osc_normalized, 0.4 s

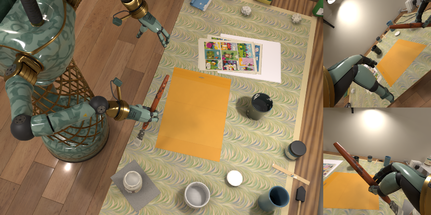R 509 -138 983, 24 58 -77, 96 -26 10, 14, tips 13 25 105, 18 51 105, 4 51 106. L 429 93 1045, 0 0 -100, -100 0 0, 81, tips 13 10 103, 18 -89 104, 3 -89 105. Camera 628 -582 1970, -8 43 -90, 95 31 6

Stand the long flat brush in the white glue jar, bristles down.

[0.071, -0.508, 0.158, 0.406, -0.121, -0.143, 1.00, 0.008, 0.003, -0.004, 0.000, 0.000, 0.000, -0.001, -0.007, -0.006, 0.000, -0.003, 0.000, 0.000, 0.000, 0.000, -1.00, 0.000, 0.000, 0.000, 0.000, 0.000, 0.000, 0.000, 0.000, 0.000]
